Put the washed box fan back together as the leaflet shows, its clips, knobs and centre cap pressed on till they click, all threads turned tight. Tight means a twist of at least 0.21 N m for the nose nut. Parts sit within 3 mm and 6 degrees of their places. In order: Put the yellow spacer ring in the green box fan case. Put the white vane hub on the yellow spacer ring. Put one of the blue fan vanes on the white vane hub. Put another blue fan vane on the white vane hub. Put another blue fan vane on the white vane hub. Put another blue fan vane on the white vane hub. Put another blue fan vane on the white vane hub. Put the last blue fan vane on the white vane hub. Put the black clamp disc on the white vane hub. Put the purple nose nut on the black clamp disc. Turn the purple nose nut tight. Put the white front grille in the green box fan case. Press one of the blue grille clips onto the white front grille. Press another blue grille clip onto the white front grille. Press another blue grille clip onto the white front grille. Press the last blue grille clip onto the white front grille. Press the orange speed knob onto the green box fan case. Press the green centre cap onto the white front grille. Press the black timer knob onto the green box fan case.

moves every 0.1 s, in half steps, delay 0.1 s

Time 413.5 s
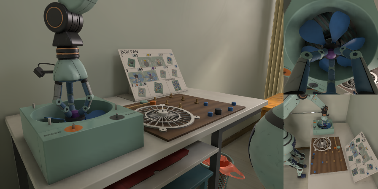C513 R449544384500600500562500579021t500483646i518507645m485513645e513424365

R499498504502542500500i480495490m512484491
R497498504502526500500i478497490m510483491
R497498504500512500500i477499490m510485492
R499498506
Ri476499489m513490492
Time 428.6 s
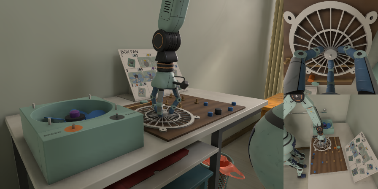C513 R518557424496600505402497483044t500470647i526515647m474515647e542415392

Rt500505500i496497500m505497500
hold
Rt500505500i496498500m505497500
Rt500505500i495498500m505497500
Rt500505500i496498500m501500500
Rt500500499i498499500
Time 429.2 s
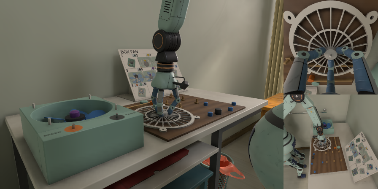C513 R518557424496600505402497483033t500476647i521512647m478513647e542415392

Rt500505497i494496497m508495496
Rt500509496i489493495m513492494
R500498500t500510496i488493494m513492494
R500490500
R500482500i489494495
R500476500
R500472500
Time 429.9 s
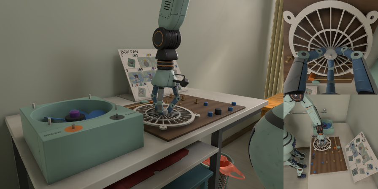C513 R518553424496600505402496483030t500477646i520511646m480512646e544412390

R500470500t500511496i487493494m514492494
R500472500t500512496i486492493m515491493
R500484500498500500500t500513495i484491492m517490492
R500494500
hold
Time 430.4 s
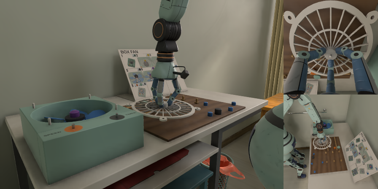C513 R518548424496600504402496483030t500477646i520511646m480511646e546409388

hold
R498480500
R494460497500496500500
R482448489500486500500
R463442479500474498500
R440436469500458498500
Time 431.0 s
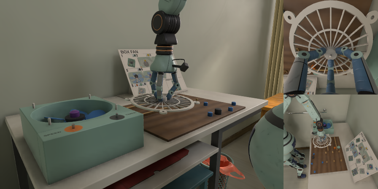C513 R515539422496600504403497476030t500477646i520511646m480511646e548403381

R426438461500446498500
R416454455500440498500
R409474452500434498500
R407488452500434498500
R405492449500434498500
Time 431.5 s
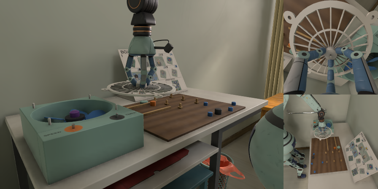C513 R493527410496600503430500429029t500477646i520511646m480511646e542401371

R407494450498434498500
R407494452498434500500
R407492452500434500500
R409494452500436500500
R416500455500442500500
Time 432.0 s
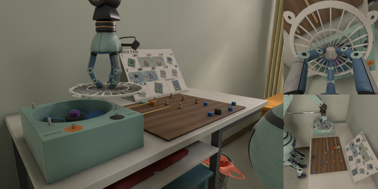C513 R467525396498600501486501401029t500477646i520511646m480511646e529408367

R433510464498452502500
R461524479498472502500
R487534494500490502500
R500524500
hold
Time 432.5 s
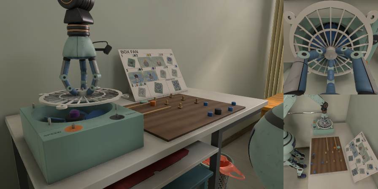C513 R455530390497600500516500401029t500477646i520511646m480511646e522414366

hold
hold
R489500492
R480502484
R477502482
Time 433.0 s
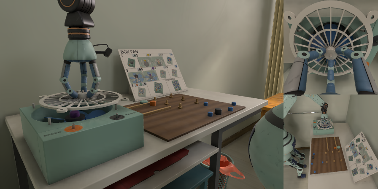C513 R454531389497600500516501401029t500477646i520511646m480511646e520415365

R477502482m516489492
R484506487
R491508492
R494508497
R498510500
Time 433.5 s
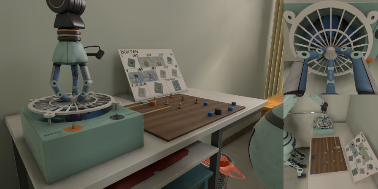C513 R449532385497600500516501401029t500477646i520511646m480511646e518418364

hold
hold
hold
R500512500
R500520500
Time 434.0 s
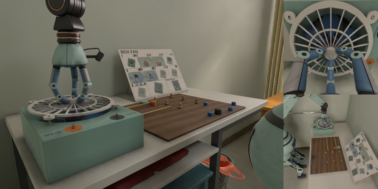C513 R449534385497600500516501401029t500477646i520511646m480511646e517418364

R500516500
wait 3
Rt500507497i492495496m508495496
Rt500500499i499500500m501500500
Rt500498500i502501500m498501500
Rt500496500i503502500m497502500
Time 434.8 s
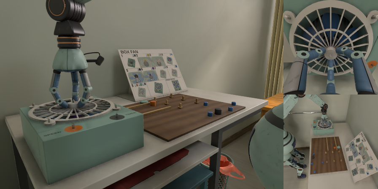C513 R449537385497600500516501401033t500475646i521512647m479512647e516419364

Rt500496500i504502500m496502500
hold
Rm498501500
Rt500499500
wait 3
R500498500
hold
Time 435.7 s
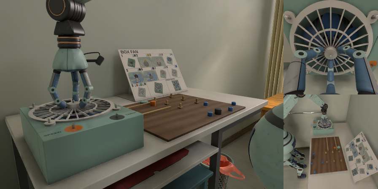C513 R449536385497600500516501401042t500471646i525514647m475514647e516419364

hold
hold
R500480500
R502460500
R510454504500502500500
R521458510500504500500t500504500i496498500m505497500
